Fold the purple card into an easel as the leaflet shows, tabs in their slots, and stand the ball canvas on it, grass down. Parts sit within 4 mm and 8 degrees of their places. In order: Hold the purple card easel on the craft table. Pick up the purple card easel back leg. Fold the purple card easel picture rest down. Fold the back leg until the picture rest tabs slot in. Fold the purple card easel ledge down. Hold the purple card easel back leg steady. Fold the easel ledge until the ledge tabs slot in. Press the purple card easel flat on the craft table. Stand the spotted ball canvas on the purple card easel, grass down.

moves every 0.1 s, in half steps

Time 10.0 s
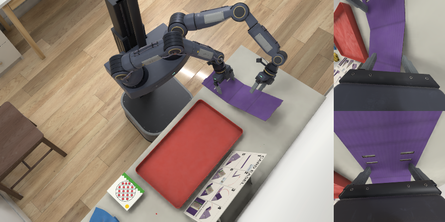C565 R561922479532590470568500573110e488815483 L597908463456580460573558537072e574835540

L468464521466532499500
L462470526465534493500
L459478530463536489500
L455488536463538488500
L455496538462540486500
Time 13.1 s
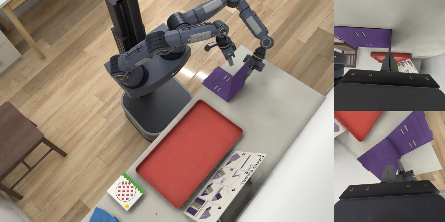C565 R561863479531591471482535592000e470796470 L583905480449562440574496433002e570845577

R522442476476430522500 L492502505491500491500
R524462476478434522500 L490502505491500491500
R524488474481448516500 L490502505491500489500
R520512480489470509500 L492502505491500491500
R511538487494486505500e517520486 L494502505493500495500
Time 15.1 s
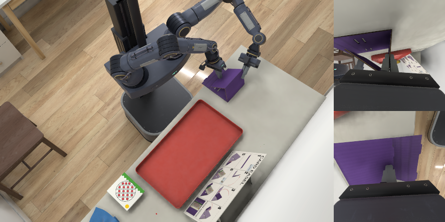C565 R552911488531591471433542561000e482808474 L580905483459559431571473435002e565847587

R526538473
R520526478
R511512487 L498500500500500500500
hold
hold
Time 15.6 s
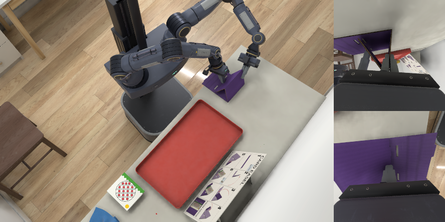C565 R556917484531591471433542561000e486813472 L580906483460559430571472436002e565847588

hold
R500502498 L496502500498500498500
R500504498 L494502503496500496500
R500506498 L494502503
R502504498 L496502502498500498500
R502502498
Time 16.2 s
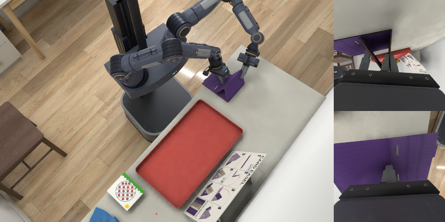C565 R557919484531591471433542561000e486814472 L579906483462558428571468437002e564848590

R502500498
R500500498
L496502500
R498502500 L494502503498500496500
R496502502 L494502503496500496500
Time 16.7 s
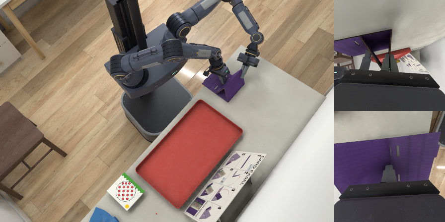C565 R557919483531591471433542561000e487814472 L579906483463558428571467437002e564848590

L494502503496502496500
hold
hold
R485482511500500500540 L498500500502500502500
R472462523500500500540 L500496498505500506500
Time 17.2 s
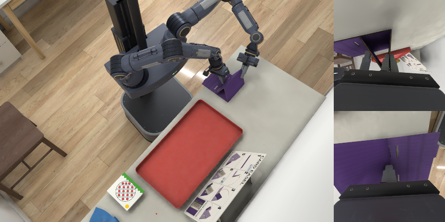C565 R556918484531591471434542562000e486813473 L579906483462558428570467437002e564848590

R461436534498500498540 L503494494513500513500
R457420536498500498540 L509492489522500522500
R457404538498498498531 L513492487529500533500
R463402534498498498500 L516494482536500539500
R470406527498500498500 L518500480542500544500
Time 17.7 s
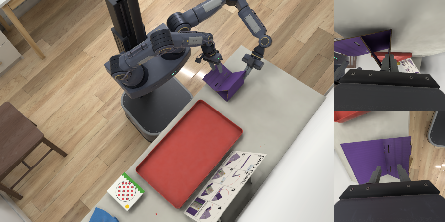C565 R547900492533590470434544560046e474798475 L582905481450561438574493433002e570845577

R478418518498500498500 L520504478545500548500
R491450507498500498500 L520510480545500548500
R502484498498500498500 L516512482542500544500
R513510489498500498500 L509508489527500530500
R518520482498500498480e521518490 L500502496509500511500
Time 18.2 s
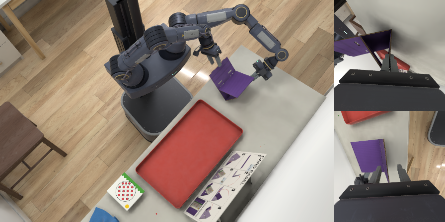C565 R545887494535588469434547559046e469794475 L588907476425553462565549442002e578852551

R518520480e521520486
R518516480500500500460e517516488
R511510487500498500460e512510495
R503502494500500500467 L498498500500500500500e500512502
Le500508500
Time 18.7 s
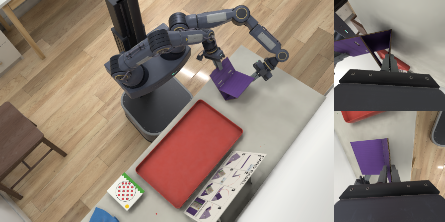C565 R549891491535588468434547559011e472797473 L587907476424553462564550442002e578853551

hold
hold
R494504503 L498498500498498498500
R485518511502500502500 L492492505487498485500
R476538520504500504500 L485486511471500471500
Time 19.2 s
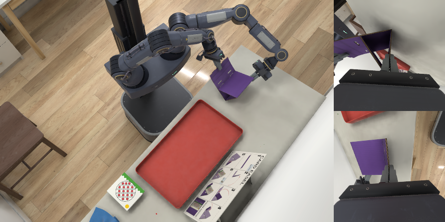C565 R549892491535588468435547559002e473797474 L587907476427555460566545440002e577851554

R472556525509500509500 L482486518462500459500
R476564522511500513500 L478488520458500456500e470474605
R485568513516500517500 L476494520455500454500
R493568507520500520500 L476498520455500454500
R500552498523500526500 L479500516466500463500
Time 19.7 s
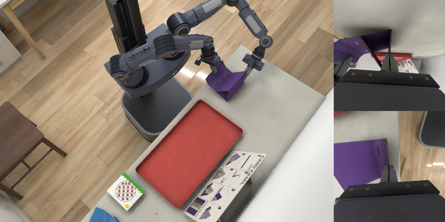C565 R544909495524595479429532563002e479805471 L582905481452562437574490434002e569844580

R505536493525500528500 L485502511475500472500
R507524491527500530500 L489502507482500480500
R507514491527500530500 L491502507487502487500
R507508491525500528500 L492500505491502491500
R505504493524500524500 L494500503495500494500
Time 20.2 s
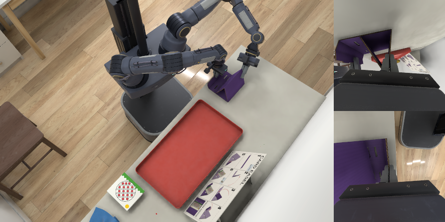C565 R546915493498600501425497566002e487820458 L579906483462558428570468437002e564847590

R496506502518500516500
R485510513509500509500
R480518518505500506500 L498498500498500500500
R479526516505500506500
R485532511507500505500
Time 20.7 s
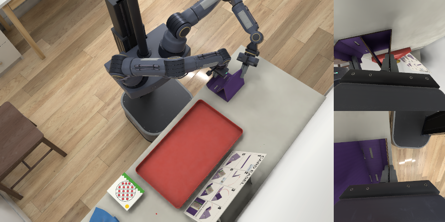C565 R544918496489599510427485566002e489825455 L579906484463559428570467437002e563847590

R491532507
R494518503493498493500
R498504500482498482500
R498494498475500474500
R498490498475500472500
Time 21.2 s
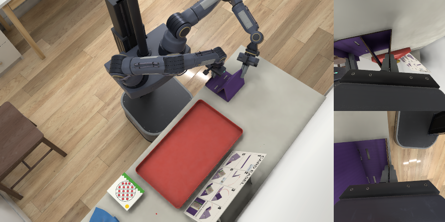C565 R543921497496600504426494567002e487821459 L579906484463559428570467437002e563847590

R500488498475500474500e486456540
R500488498480500476512e488464539
R498492498487498485500
hold
R498496500500500500500
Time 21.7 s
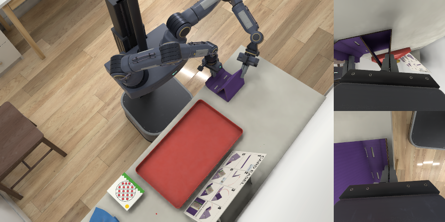C565 R543919496515598487427520565002e484812467 L579906484463558428570467437002e563847590

hold
hold
hold
R494484503
R493472507498500498500
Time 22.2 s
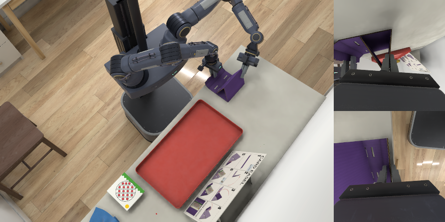C565 R543917496514598487427519566014e484812467 L579906484463558428570467437002e563847590

R493470507493500493500
R492478505487500485500
R496484500480500478500
R496490500475500474486
R496494502478500476500
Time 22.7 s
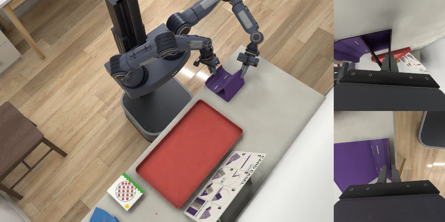C565 R542912497529592474431538562014e479804478 L579906484463558428570467437002e563847590

R496494502482500480500
R498496500489500487500
hold
hold
hold
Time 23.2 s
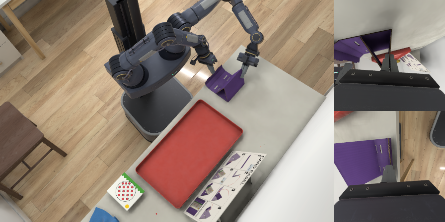C565 R542912497537587467436550558000e477802486 L579906484463558428570467437002e563847590

hold
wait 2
R500510500
R504518498
R507512493
R511500489
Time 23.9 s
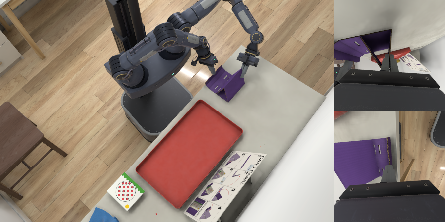C565 R543914497537587467436550558000e479804487 L579905484463558428570466437002e563847590

R514496483
R518498480
R520500478
R520504478500500500500
R520508478502500504500
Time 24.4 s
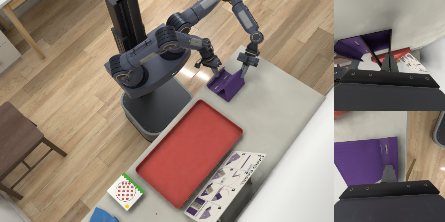C565 R548913493537587467435550558000e480805483 L580906484463558428570467437002e563847590

R518510480507500505500
R516514482509500509500
R515518485511500513500
R513522485513500513500
R511524487513500511500
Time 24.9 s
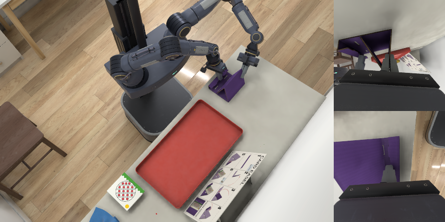C565 R553916488528593475431538562000e484810473 L580906484463558428570467437002e563847590

R507526491
R503524494502502504500
R498518498
hold
hold
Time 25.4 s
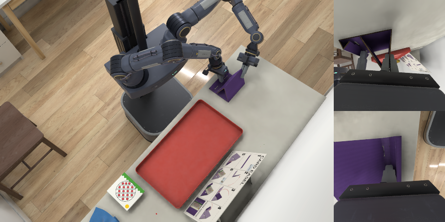C565 R554920487526594477430535563000e486814471 L579906484463558428570467437002e563847590

hold
R496510500
R496514502
R494514503
R494514503
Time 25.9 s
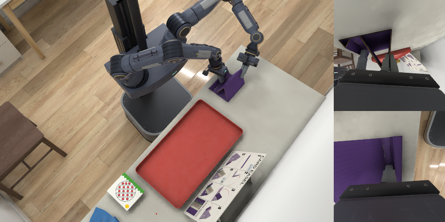C565 R554921487526594476431535563000e487815471 L579906484462558428570467437002e563847590

R492514505
R492516505
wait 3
L498498498498500498520
hold
hold
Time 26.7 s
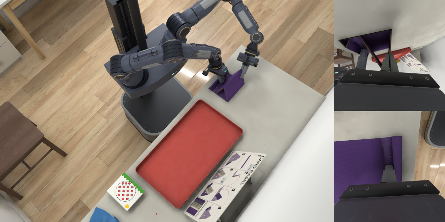C565 R554921487527593476431536563000e487815472 L579906484463558428570467437002e563847590

hold
hold
L498498500500500500500
R498488498 L501492510
R502464496500500498500 L508480523
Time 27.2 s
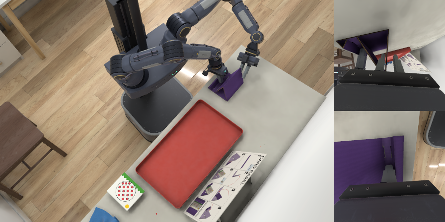C565 R554921487526594477430535563000e487815471 L580905485463558428570466437022e563847591

R502444496 L518468536
R494440505 L522462546
R486438501500500500510 L521462548504494504516
R481432486500500500507 L515464549513484513500
R472430456500500500510 L507468552520474522532
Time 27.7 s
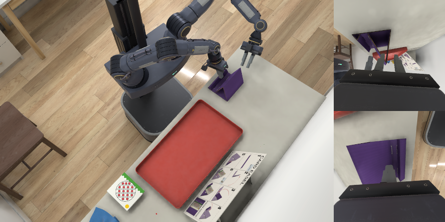C565 R552904485527593477431536563000e480806469 L585896497465560429576475441033e558840596

R459436426e446456443 L497474555525466526500
R449446404500502500514e435458432 L490476559525462528529
R442458395 L480476564525462528500
R438468393500500500504 L471478575523462528500
R433472392 L464476584523464526500e424432521
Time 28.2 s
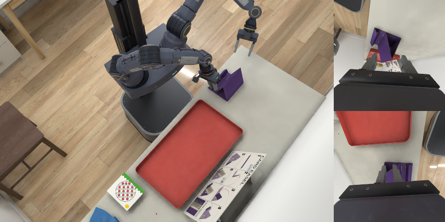C565 R538892459527593477431536563018e462795452 L581890515473568432595507469069e543820601

R432478398500500500503 L463480574516472519500e431446517
R430480396 L469486557509482511500
R424484395 L479492536505492508500
R422488399500504498500
R420488401501512494505 L496498502
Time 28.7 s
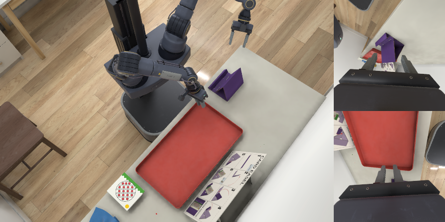C565 R519888431528593476433536564026e441789440 L575887525475570433597517482069e531811603

R418488401503522488500
R414490404506530481503
R413492408510536479500
R413494410510538477500
R411494412512540475500
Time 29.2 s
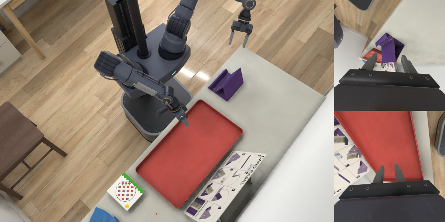C565 R500886408536590474458540581029e419786439 L575887525475570433597517481069e531811603

R407496414513540473505
R408496416515542470500
R403498415517544470500
R402498417521544468500e432514501
R398500421523544466505e436516500
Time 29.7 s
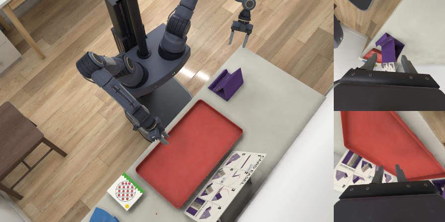C565 R473886383550582471508529596039e399787439 L575887525475570433597517481069e531812603

R400500425523544466500e440520498
R396502426525546463503e437526492
R395506428528546461500e433534488
R393506430532544461503
R391506434534544459500
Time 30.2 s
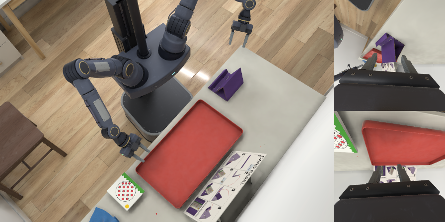C565 R449887366562572469547498588045e383795437 L575887525475570433597517481069e531812603

R394506438536544458500
R392510440538542456500
R392514442542540456500
R392516446544538458500
R393518448546538455500
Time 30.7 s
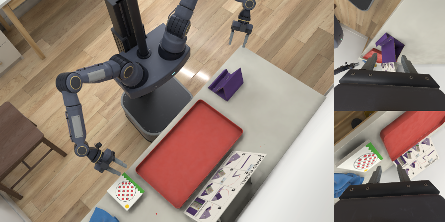C565 R418890348576556467564443551045e371808430 L575887525475570433597517481069e531812603

R397520456544534456500
R399526457548532455500
R408530461548530457500
R416540466548526457500
R429548469548524457500
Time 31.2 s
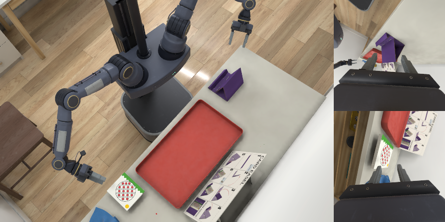C565 R395897338585541466545411507045e362831422 L575887525475570433597517481069e531812603

R451554475537518468500
R478550484517508484500
R495538492
R500518496
hold
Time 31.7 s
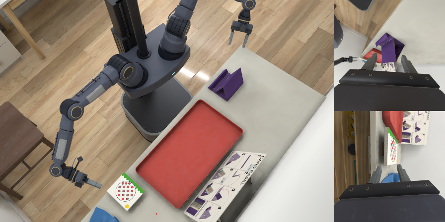C565 R389908334588534466531406488045e361849417 L575887525475570433597517481069e531812603

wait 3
L500500502
R502498502 L502500504
hold
L500500502
hold
hold
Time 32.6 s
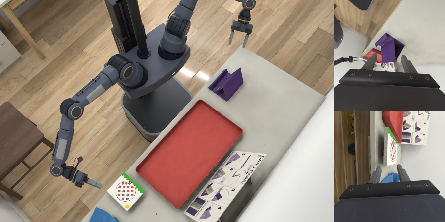C565 R389908334588534466532406488045e361849417 L575887525475570433597517481069e531812603

R516510496
R533522493
R547524487502500500500
R551520483
R551514483
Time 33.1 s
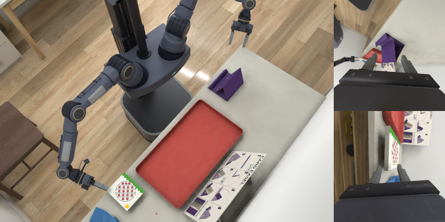C565 R398913331588534466532406487045e364850414 L575887525475570433597517481069e531812603

R547506483500500500485
R525492490495502494500
R506480499493502487500
R492474505492500483500
R494476505494500482500
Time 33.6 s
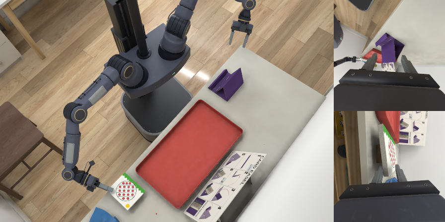C565 R403911329590526465524403490030e365852413 L575887525475570433597517481069e531812603

R496486502
R498492502498500496500
hold
R500498500500500500470
R500500500500500500500
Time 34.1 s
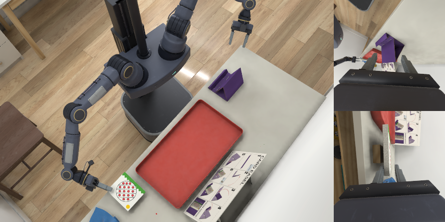C565 R403909329591521464520402492030e364854414 L575887525475570433597517481069e531812603

hold
R500498502
hold
hold
hold
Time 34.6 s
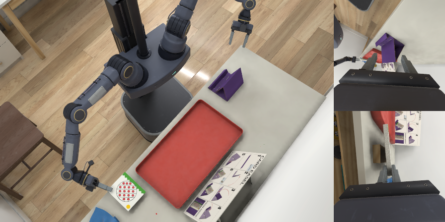C565 R403909329591521464520402492012e364854414 L575887525475570433597517481069e531812603

hold
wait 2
R498482502503500508500
R498464502506500516500
R503446506508500521500
R507436511508498523500 L500500502
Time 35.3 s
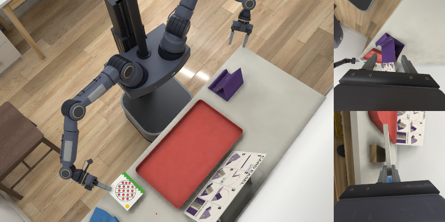C565 R403903329588531465529405488012e365843415 L575887525475570433597517481069e531812603

R523424526500488518500
R540416540489478511500
R557414553479468510500
R566412562473458513500
R575422571469450511500
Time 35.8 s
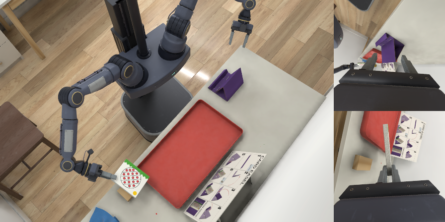C565 R414882340589541480543410508012e370821421 L575887525475570433597517481069e531812603

R582434579469448509500
R585448586469450507500
R589456592468450503500
R589466594470452499500
R589472594474454498500
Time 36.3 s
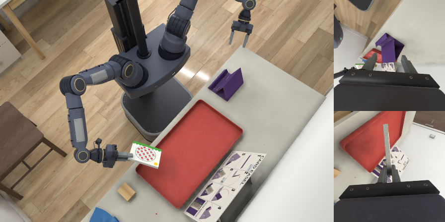C565 R437869363590544508534421551012e376807427 L575887525475570433597517481069e531812603

R590478596476458496500
R587484592477460494500
R587486592477462492500
R589488594479464492500e513484509
R587492594481466492500e512490503
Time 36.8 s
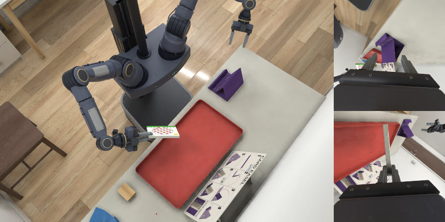C565 R461865388585544531507434575012e381800431 L575887525475570433597517481069e531812603

R585496594483468492500e516494496
R588496596483468490500
R588498596483470488500
R585500592485472487500
R585502592487472487500
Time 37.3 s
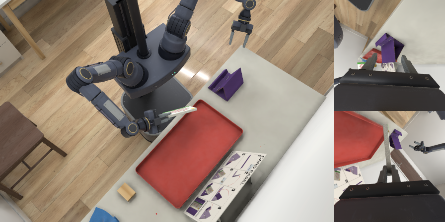C565 R484865413578542547479447582012e386800428 L575887525475570433597517481069e531812603

R585504590487474487500
R585506590487474487500
R587506590489474487500
R589508592489476487500
R587512588489478487500
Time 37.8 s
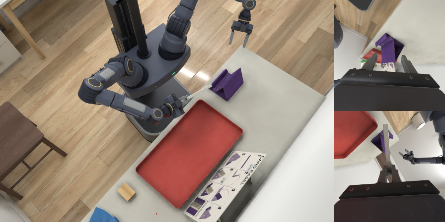C565 R505866435570540559456459580012e399806417 L575887525475570433597517481069e531812603

R589514588491478485500
R588516584491478485500
R591520586493478485500
R590524580493480485500
R592532578493480485500
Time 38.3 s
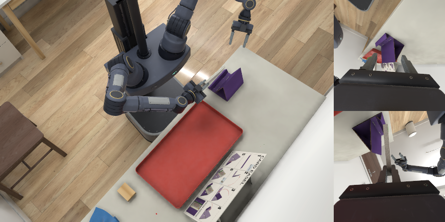C565 R531872461560536571433474570012e425819407 L575887525475570433597517481069e531812603

R589540566495486488500
R581548552497492494500
R563550530
R541544508500500498500
R520524496
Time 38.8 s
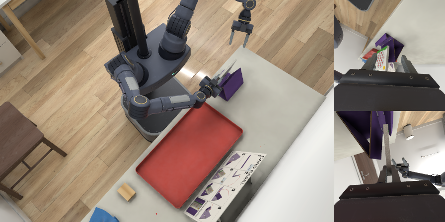C565 R549883473556535575426480565012e447832407 L576887525475570433597517481069e531812603

R506508495
hold
hold
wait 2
R496498498
hold
